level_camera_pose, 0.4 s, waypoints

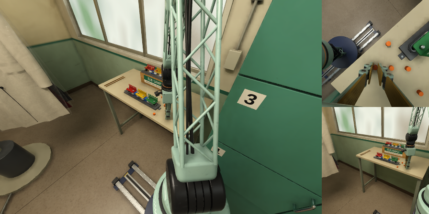R 47 638 604, 0 100 0, -4 0 100, 18. Base. Camera 665, 0 68 74, 100 0 0
R512660401500600500496500600018 B500500500

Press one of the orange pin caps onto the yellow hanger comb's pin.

R512657401500600500495500600008
